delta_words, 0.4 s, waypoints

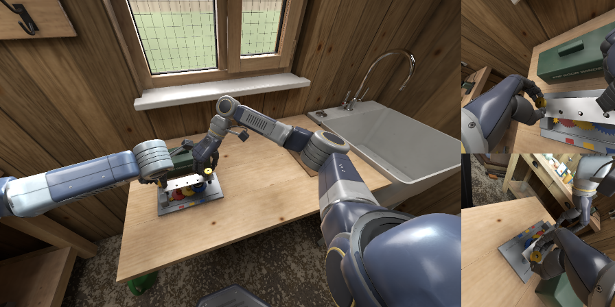R -82 457 387, 0 100 0, -77 0 -64, 20, tips 15 30 123, 23 65 125, 6 65 124, -10 40 63, -21 39 57. L -237 456 331, 0 100 0, 73 0 -68, 19, tips 15 -31 123, 23 -65 125, 5 -64 125, -10 -40 63, -21 -39 56. Base. Head -18 43. Camera 543, 0 69 72, 100 0 0

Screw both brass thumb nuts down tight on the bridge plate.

R up 1 cw 41 close 15t501513496i499493498m500492498r500500495l500500497 L right 0 cw 41 close 15t503478492i498513496m500511496r500500495l500500496 B500500500
